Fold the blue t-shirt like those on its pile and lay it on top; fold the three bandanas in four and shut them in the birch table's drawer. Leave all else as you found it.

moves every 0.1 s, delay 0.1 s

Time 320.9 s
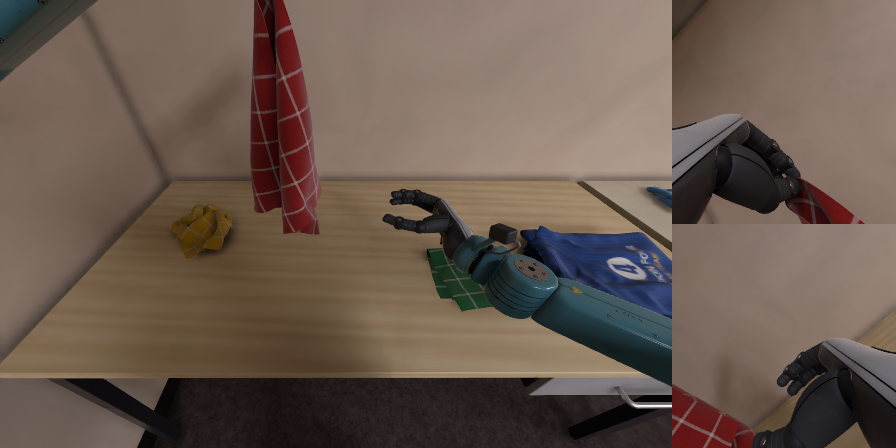C540 R528573343406500534534500594055t515512624i521582625m504582625e620577258 L478493357500557582500582443000t515456622i522447625m504449623e413519290 E500540

hold
hold
L501500500500502500500
L501500500500506500500
L501500499500510500500
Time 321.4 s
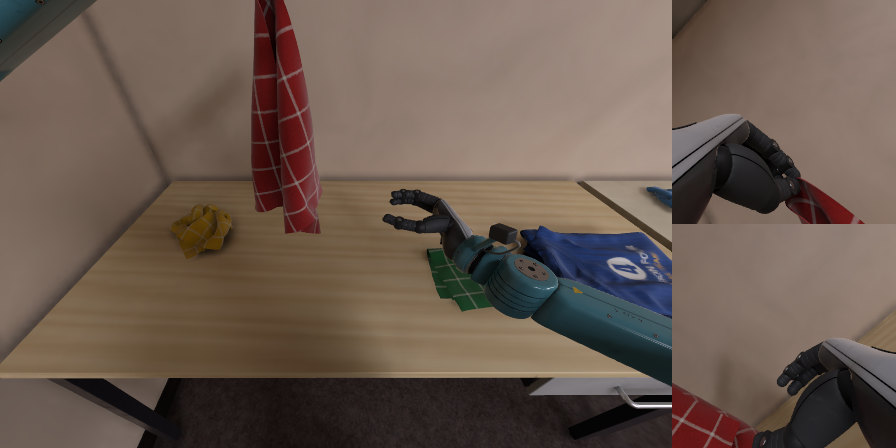C540 R528573343406500534534500594055t515512624i521582625m504582625e620577258 L478493357503557582498582443000t515456622i522447625m504449623e412520290 E500540

L501500499500512500500
L501500500500513500500
L502500500500513500500
L501500499500513499500t503478490e486505493
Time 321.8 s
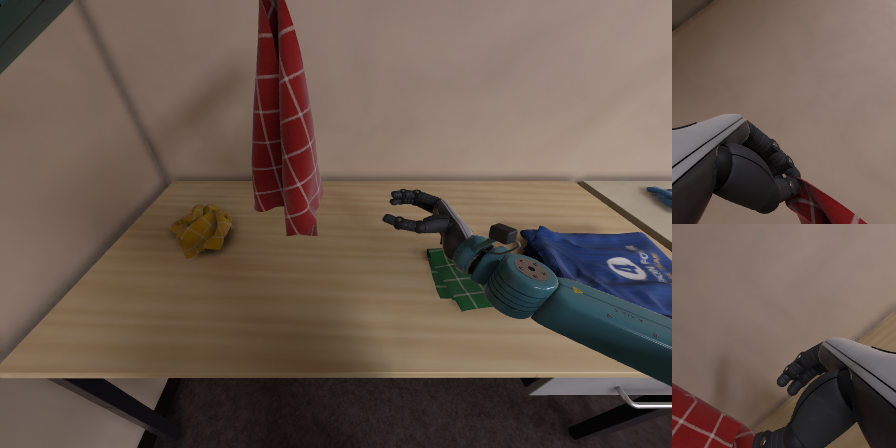C540 R528573343406500534534500594055t515512624i521582625m504582625e620577258 L479493357518557580488582444000t515456622i522447625m504449623e407524288 E500540

L502501499500514500500
L502500499500514500500i498516493
L502501501500514500500m501506497
L501500501500513500500
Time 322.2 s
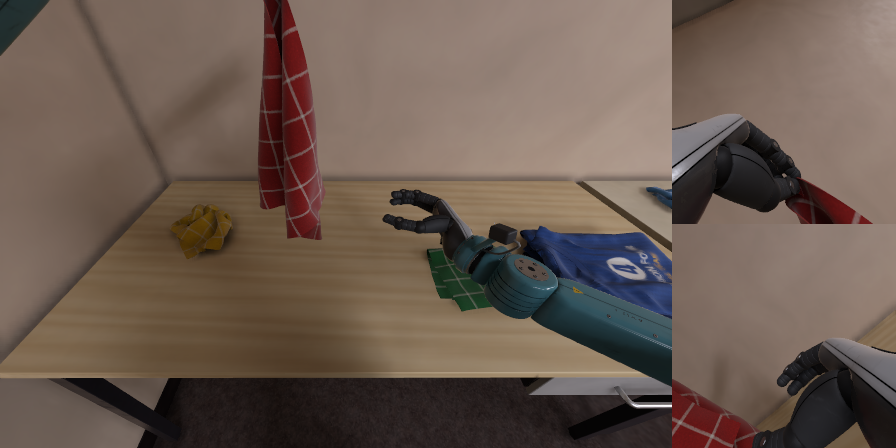C540 R528573343406500534534500594055t515512624i521582625m504582625e620577258 L481493357533557575477582448000t515457623i523448625m504449624e402526286 E500540

L501501500500513500500
L502500500500514499500
L502500500500514499500
L502500500500513500500
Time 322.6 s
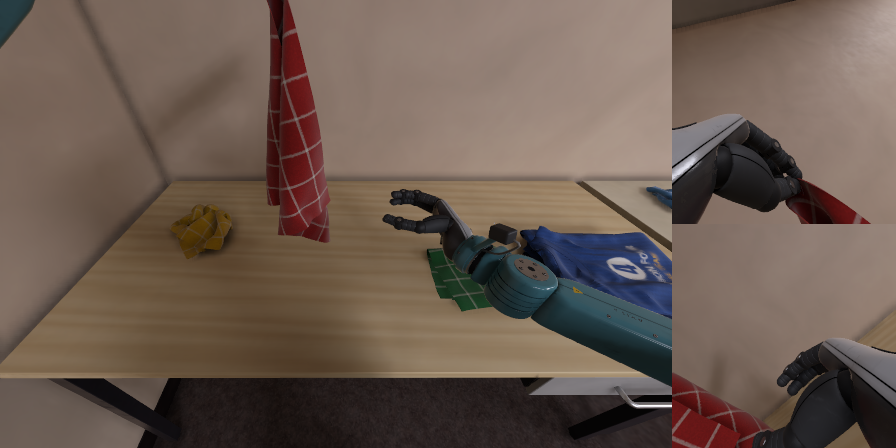C540 R528573343406500534534500594055t515512624i521582625m504582625e620577258 L482493357547557567467582453000t516457623i524449625m505449624e399529285 E500540

L502501500500513500500
L502501501500513500500t503477489
L502500501500513500500
L503500501500514500500
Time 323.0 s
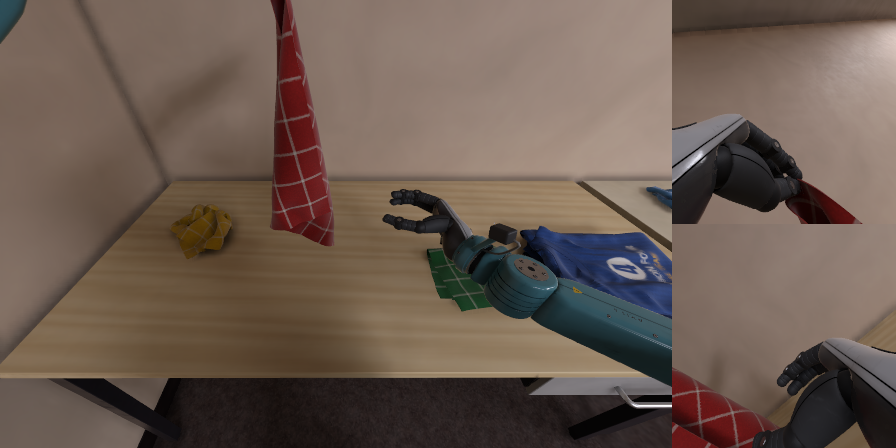C540 R528573343406500534534500594055t515512624i521582625m504582625e620577258 L483494356559557557459582460000t515457623i524449625m505449624e399530285 E500540

L504500500500514500500
L504501500500513500500
L503501501500513500500
L504500501500514500500
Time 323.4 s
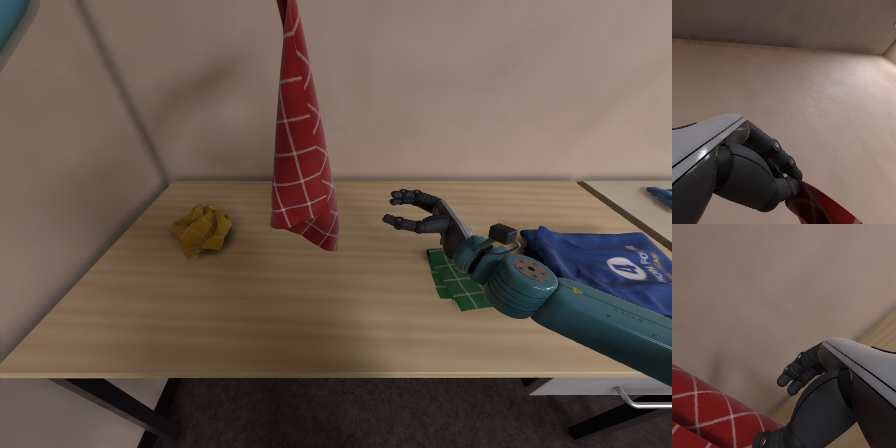C540 R528573343406500534534500594055t515512624i521582625m504582625e620577258 L485494356569557545452582469000t515457623i523449625m505449624e403533289 E500540

L504500501500514500500
L504500500500513500500
L504501500500513500500
L504501501500513500500m500507497
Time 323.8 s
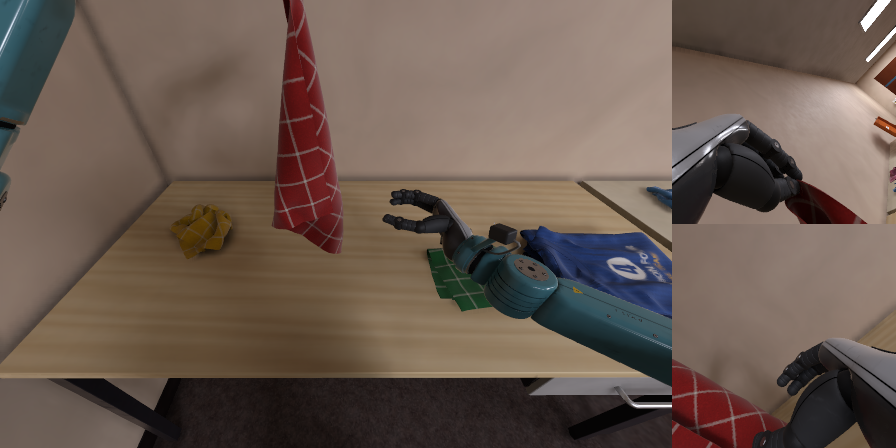C540 R528573343406500534534500594055t515512624i521582625m504582625e620577259 L487494356576557530447582479000t515457623i523450624m505449624e411535293 E500540

L504501501500513500500
L503500501500511500500
L502500500500508500500
hold
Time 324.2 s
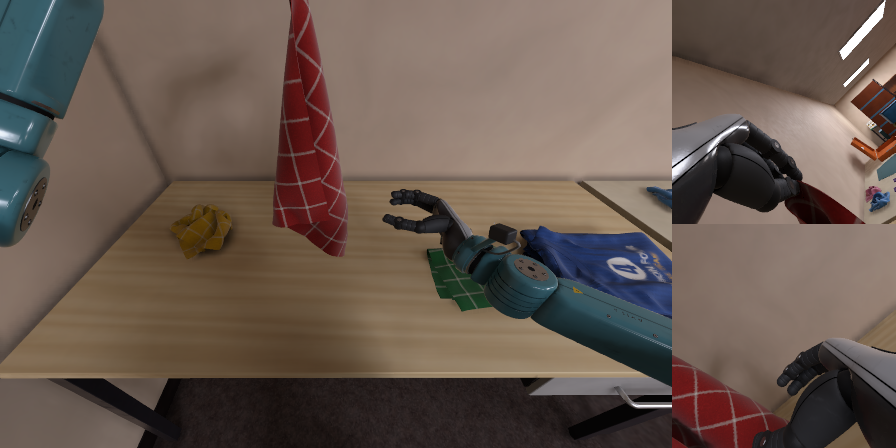C540 R528573343406500534534500594055t515512624i521582625m504582625e620577258 L488494356580557517444582488000t514457623i523450624m504449624e419532296 E500540

hold
hold
hold
hold
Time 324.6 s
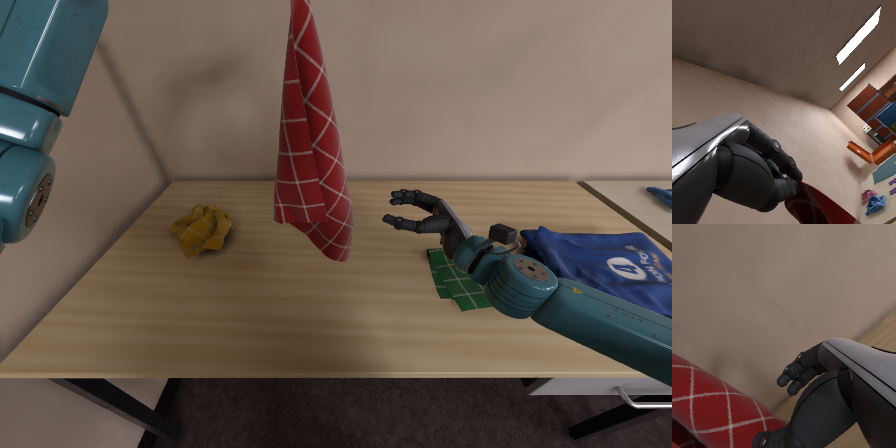C540 R528573343406500534534500594055t515512624i521582625m504582625e620577258 L488494356580557517444582488000t514457623i523450624m504449624e419532296 E500540

hold
hold
hold
hold
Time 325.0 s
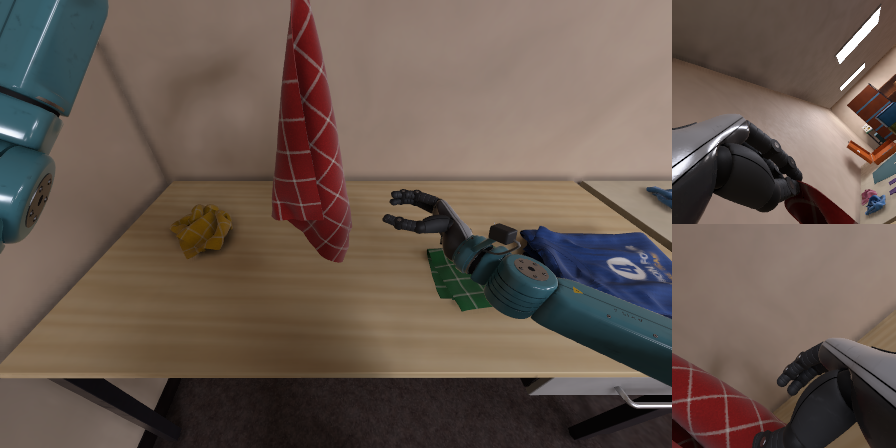C540 R528573343406500534534500594055t515512624i521582625m504582625e620577258 L488494356580557517444582488000t514457623i523450624m504449624e419532296 E500540

hold
hold
R495500499500499500500i500499500m501499501
R489500498t500503500i500497500m501498501e494507504
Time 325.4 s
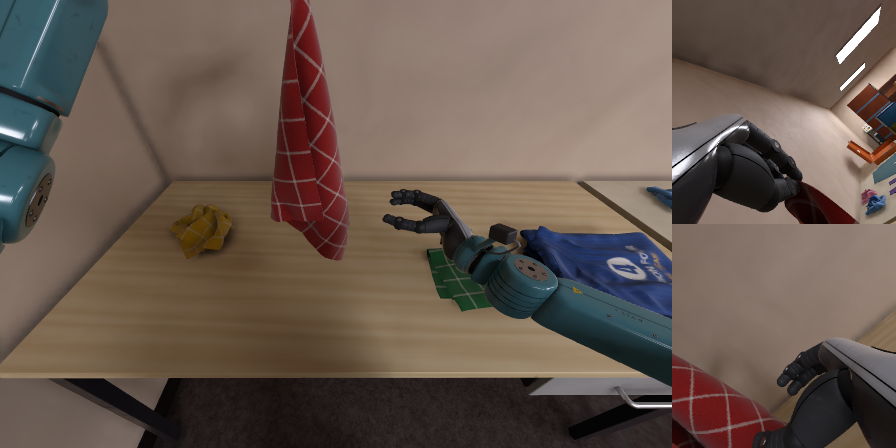C540 R528573343406500534534500594055t515512624i521582625m504582625e620577259 L488494356580557517444582488000t514457623i523450624m504449624e419532296 E500540

R482501498500498500500i500498500m500499500e489512506
R477502497500497500500t501510499i500495499m500497499e486514508
R475501496500497500500t500503500i500497500m500495500e485514509
R475502496500497500500t500505500i500496500m500497500e484515508
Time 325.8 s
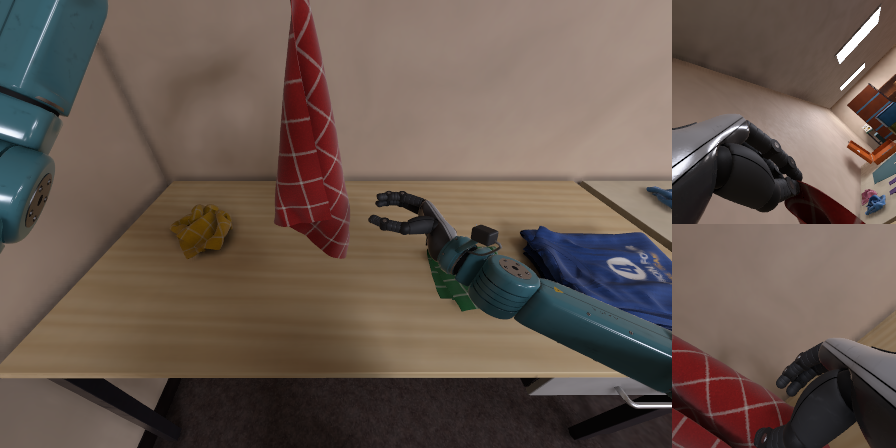C540 R519574341405500531531500595044t515519624i521577625m504579625e615583262 L488494356580557517444582488000t514457623i523450624m504449624e419532296 E500540

R475502496500497500500t500500501i500499500e483515507
R475502496500497500500t500502500i500496500m500496500e482514507
R475501497500497500500t500505499m500497500e480515507
R475501499t500502500i500499500m500498500e478515507
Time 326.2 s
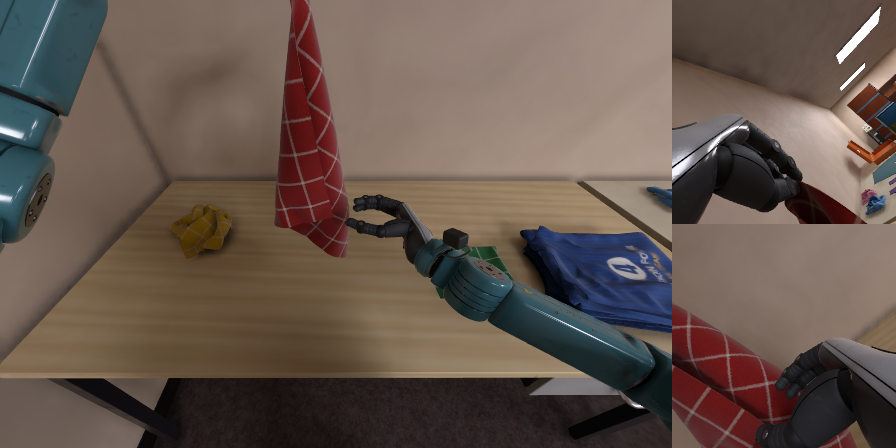C540 R508574340404500526526500596039t515521624i521574625m504575625e607589265 L488494355580557517444582488000t514457623i523450624m504449624e419532296 E500540

R475501500t500501500i500499500
R475500500t500505500i500497500m500498500
R474500500t500501500i500499500m500499500
R475501501t500504500i500497500m500498500
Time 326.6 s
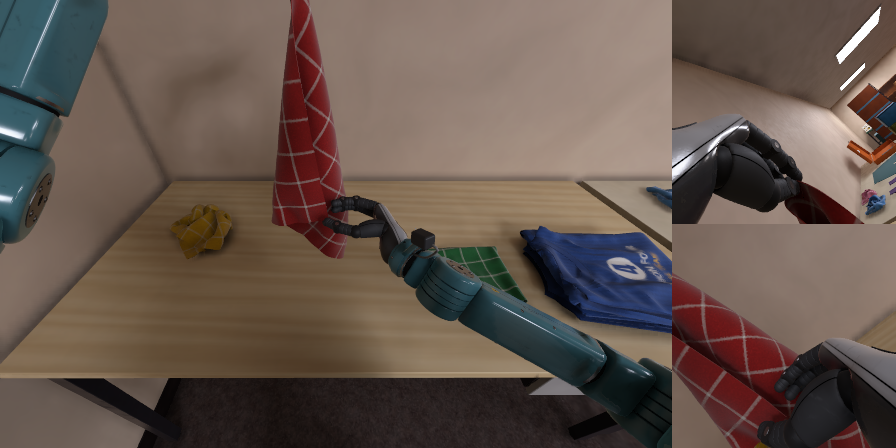C540 R497575340403500526526500597033t515524624i521571625m504574625e597594269 L488494356580557517444582488000t514457623i523450624m504449624e419532296 E500540

R480500501t500497500i500501500
R486500500
R492500500
hold
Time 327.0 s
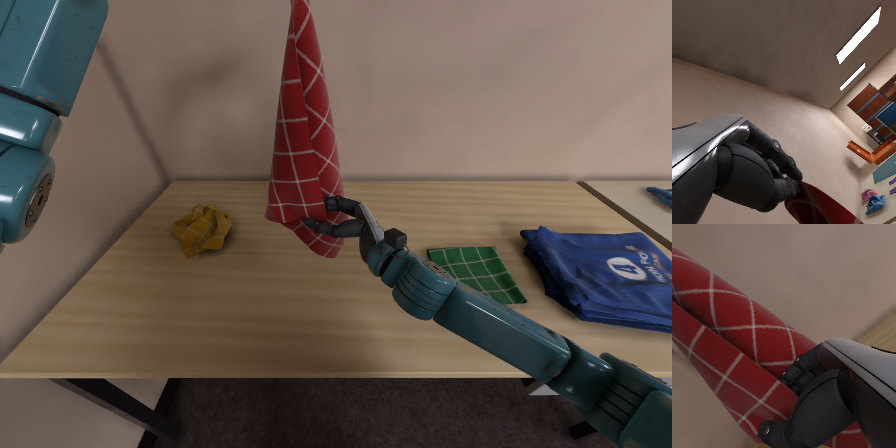C540 R491575340403500526526500597035t515522624i521572625m504573625e591596271 L488494356580557517444582488000t514457623i523450624m504449624e419532296 E500540

R500500500
hold
hold
hold
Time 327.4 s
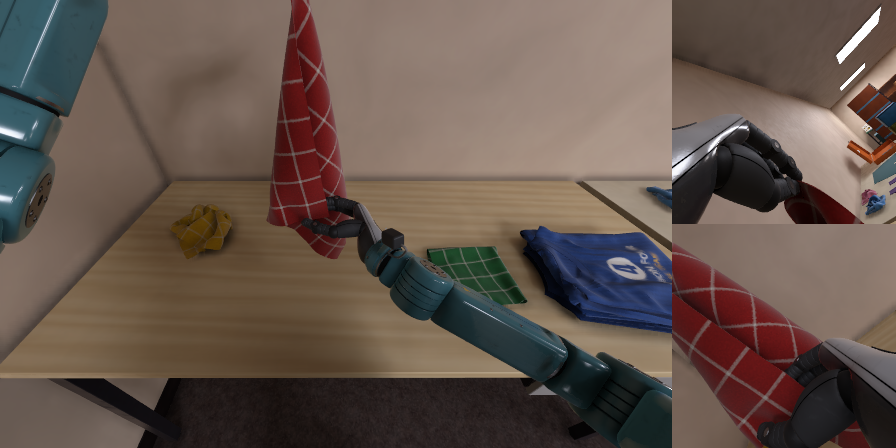C540 R491575340403500526526500597036t515521624i521572625m504573625e591596271 L488494356580557517444582488000t514457623i523450624m504449624e419532296 E500540

hold
hold
hold
hold
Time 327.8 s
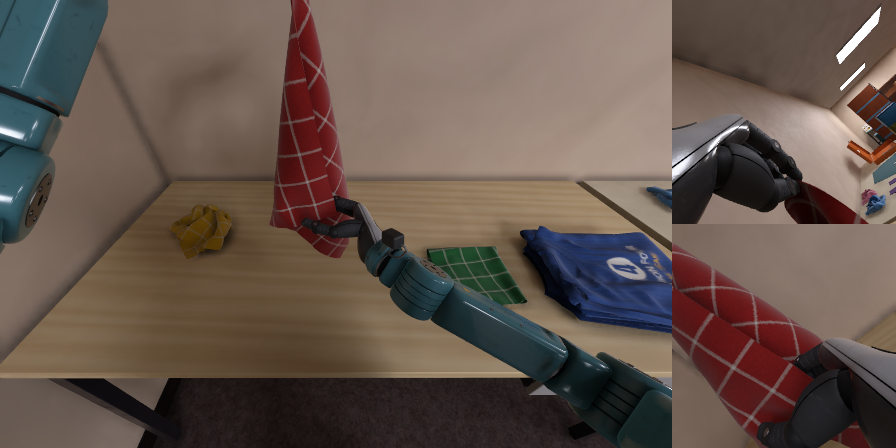C540 R491575340403500526526500597036t515521624i521572625m504572625e591596271 L488494356580557517444582488000t514457623i523450624m504449624e419532296 E500540

Rt500501500
R500500501t500507499i500496500m500498500
Rt500503500i500498500
Rt500504500i500497500
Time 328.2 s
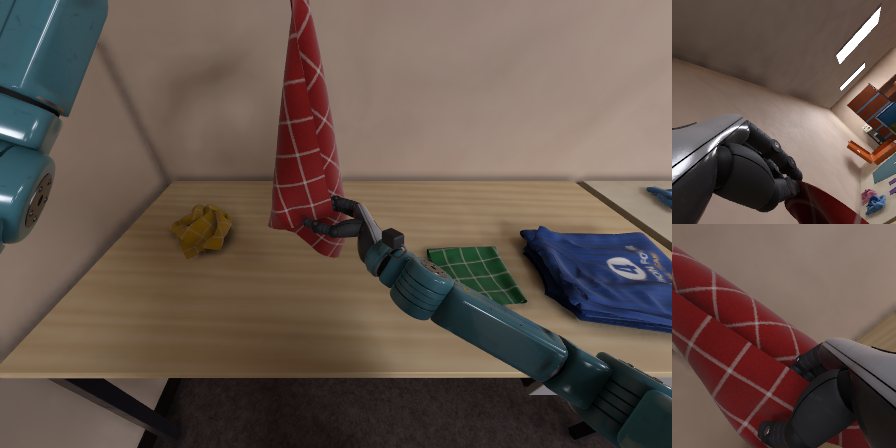C540 R491575340403500526526500597030t515525624i521570625m504571625e591596271 L488494356580557517444582488000t514457623i523450624m504449624e419532296 E500540

Rt501512498i499492499m500495499
Rt500501500i500499500m500499500
Rt500507498i500495499m500496499
Rt499497502i500500501m500499501
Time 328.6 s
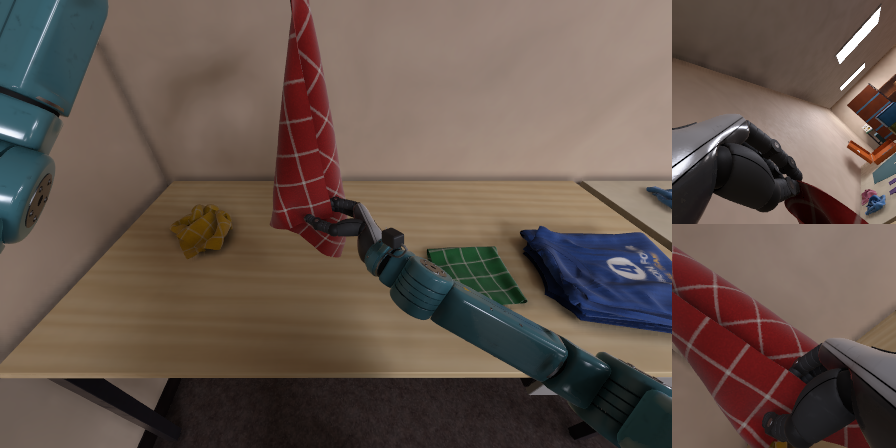C540 R491575340403500526526500597022t516531623i521566625m504568625e591596271 L488494356580557517444582488000t514457623i523450624m504449624e419532296 E500540

Rt500501500i500499500m500499500
Rt501508498i500494498m500497499
Rt500501500i500499500m500499500
Rt500496501i500502501m500501501
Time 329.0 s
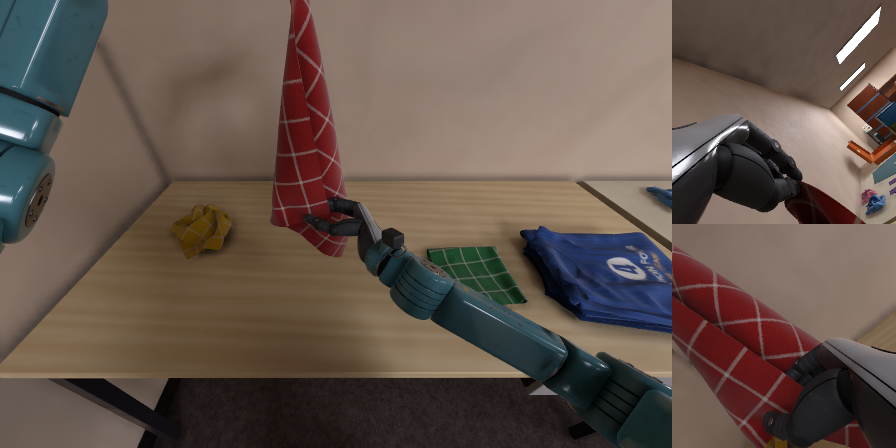C540 R491575340403500526526500597013t516535623i521562624m504565624e591596271 L488494356580557517444582488000t514457623i523450624m504449624e419532296 E500540

R500500501t499497502i500500502m500497501
hold
Rt500502500i500498500m500499500
Rt501509498i500494498m500497499
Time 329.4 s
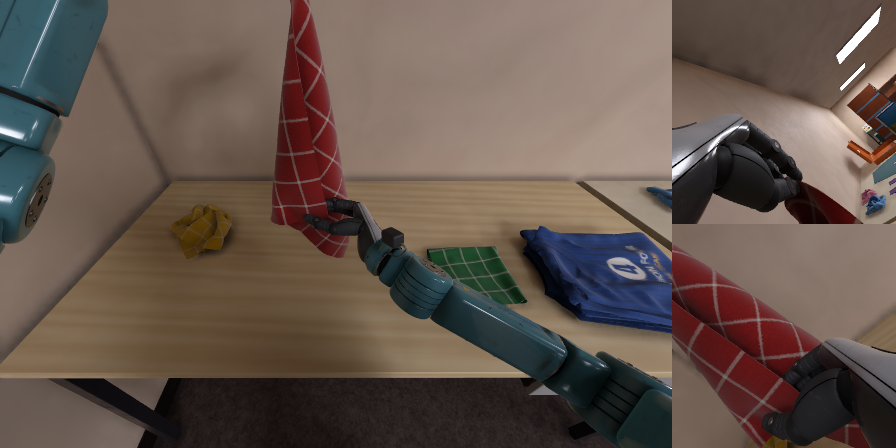C540 R491575340403500526526500597015t515532624i521562626m504564625e591596271 L488494356580557517444582488000t514457623i523450624m504449624e419532296 E500540

Rt500504500i500496500m500495500
Rm500495500
R499500501t499498500i500501500m500501500
Rt500506498i500495498m500498499
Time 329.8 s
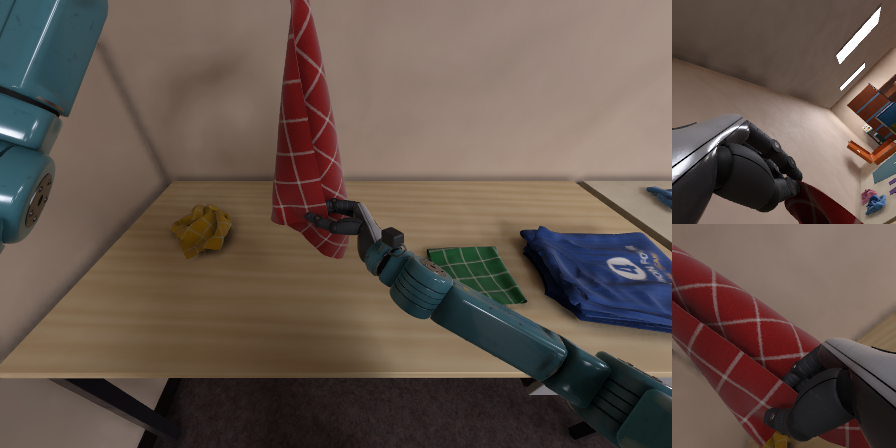C540 R491575341403500526526500597008t515536624i521558626m504560625e591596271 L488494356580557517444582488000t514457623i523450624m504449624e419532296 E500540

Rt500502500i500496500m500497500
Rt500502501
Rt500501502i500497501m500496501
Rt500503500i500495500m500495500
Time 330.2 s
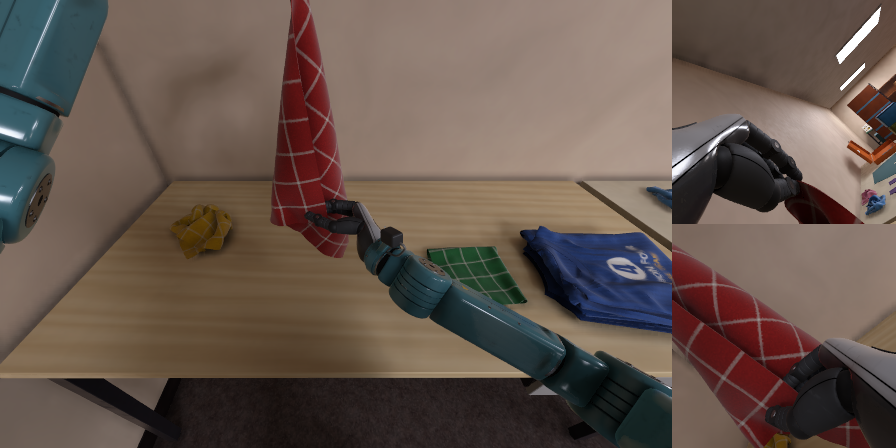C540 R491575341403500526526500597001t515539625i521554626m504556626e591596271 L488494356580557517444582488000t514457623i523450624m504449624e419532296 E500540

Rt500505500i500494500m500495500
Rt500507500i500493499m500494500
Rt500508499m500494499
Rt500503499i500496499m500493499
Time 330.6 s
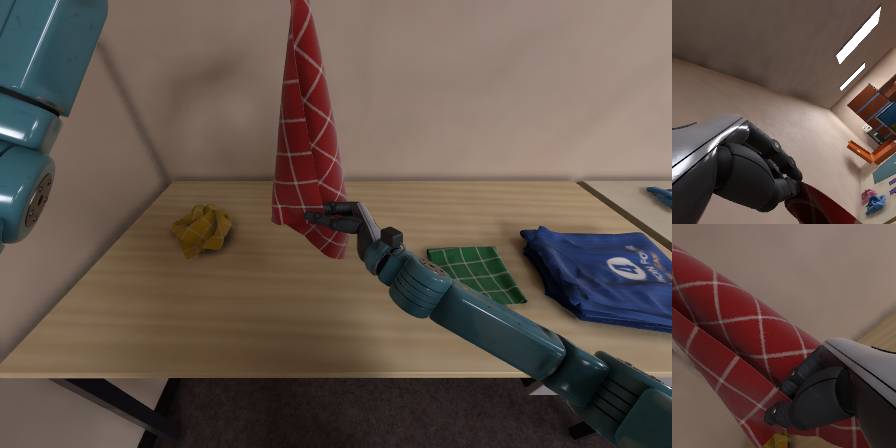C540 R491575341403500526526500597000t515539626i522552626m504552626e591596271 L488494356580557517444582488000t514457623i523450624m504449624e419532296 E500540

Rt501515495i499489496m500494497
Rt502526491i498483493m500492496
Rt503536485i496478489m501490494
hold
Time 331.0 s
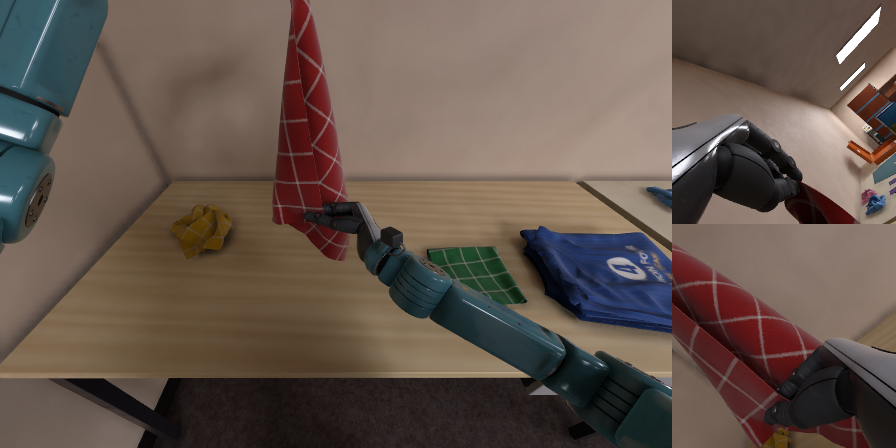C540 R491575341403500526526500597000t514539626i518551626m503550626e591596271 L488494356580557517444582488000t514457623i523450624m504449624e419532296 E500540

hold
hold
hold
Rt502535485
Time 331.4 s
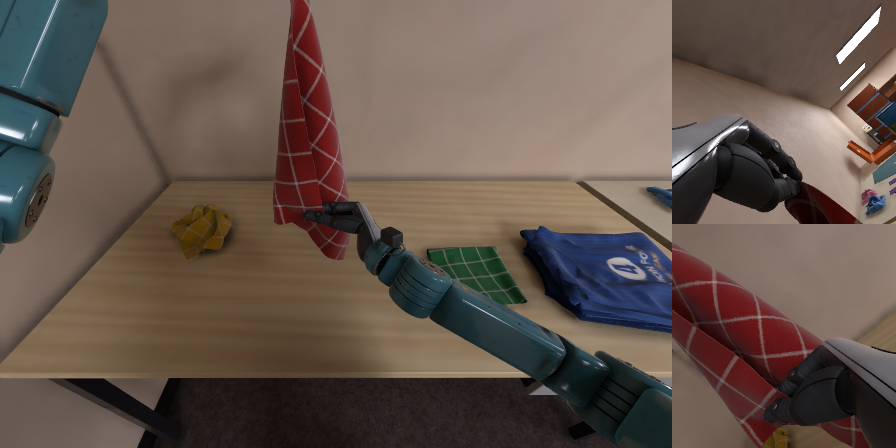C540 R491575341403500526526500597000t516540626i523551626m505550626e591596271 L488494356580557517444582488000t514457623i523450624m504449624e419532296 E500540

hold
hold
Rm500489494
hold
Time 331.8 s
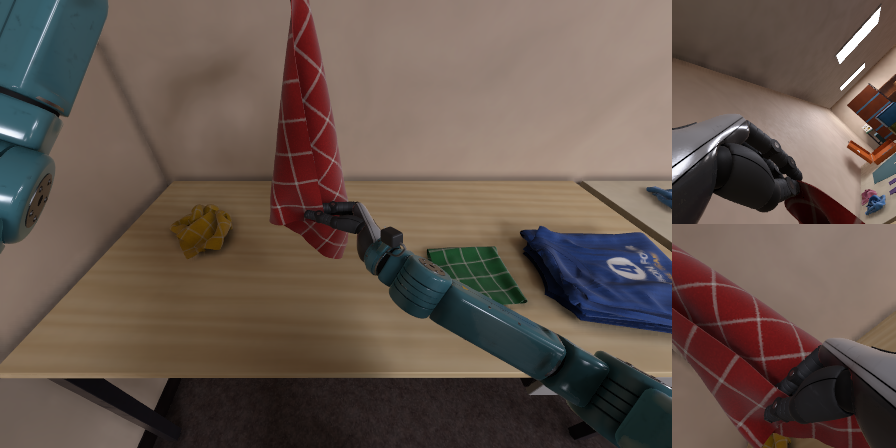C540 R491575341403500526526500597000t517540626i523551626m506550626e591596271 L488494356580557517444582488000t514457623i523450624m504449624e419532296 E500540

hold
hold
hold
hold
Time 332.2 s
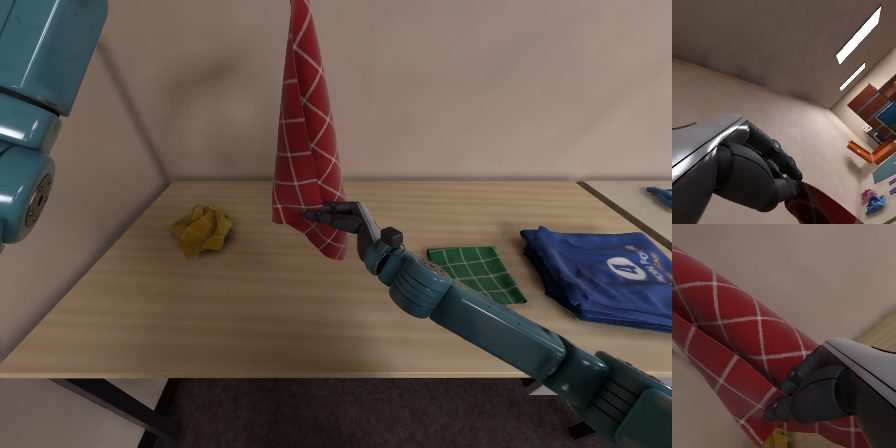C540 R491575341403500526526500597000t517540626i523551626m508550626e591596271 L488494356580557517444582488000t514457623i523450624m504449624e419532296 E500540

hold
hold
hold
R505499504501501497500 L497501503500498500500
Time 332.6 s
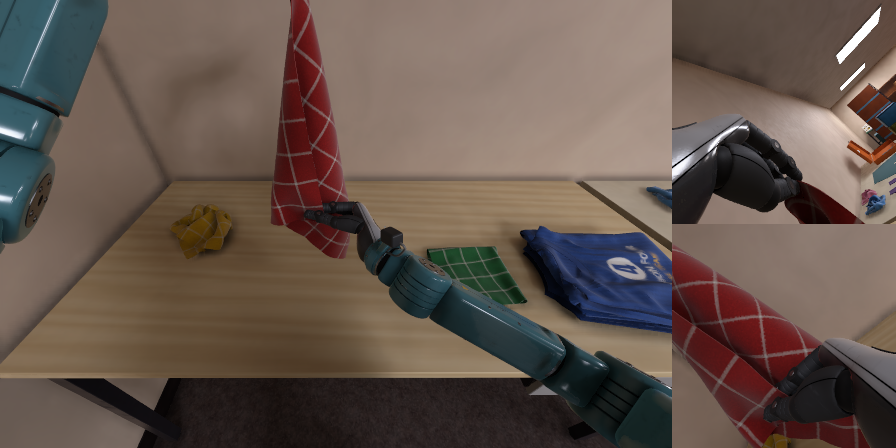C540 R491575341403500526526500597000t517540626i523551626m508550626e591596271 L488494356580557517444582488000t514457623i523450624m504449624e419532296 E500540

R510497508502502494500 L494503507500495500500
R515496513504503491500e514481510 L490505511500492500500
R518495516504504489500 L488506514500490500500
R521494518505505487500 L486507515500489500500
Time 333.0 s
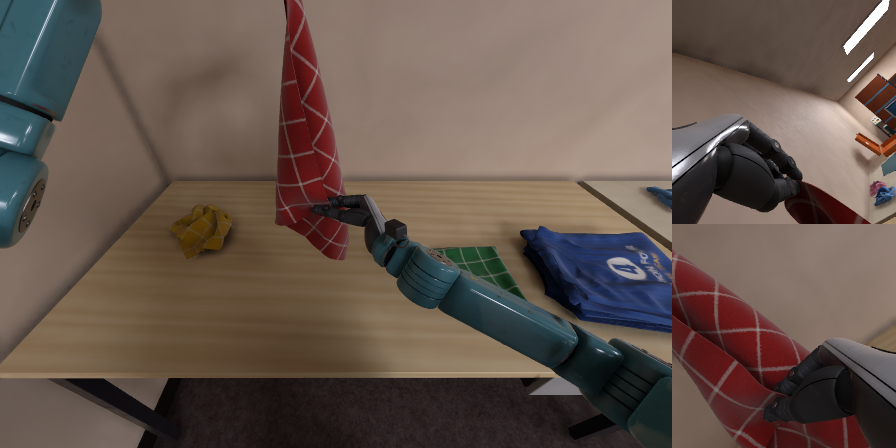C540 R496574346405510530530493595000t517540626i523551626m508550626e596589275 L485496360578558526445582482000t514457623i523450624m504449624e416534295 E500540

R521493518505505487500 L486507515500488500500i496514493e485505495
R520493518504505487500 L487508515500488499500e484506494
R519492518504504487500 L488509515500488499500
R519492519505504487500 L488511515500488500500i494512494
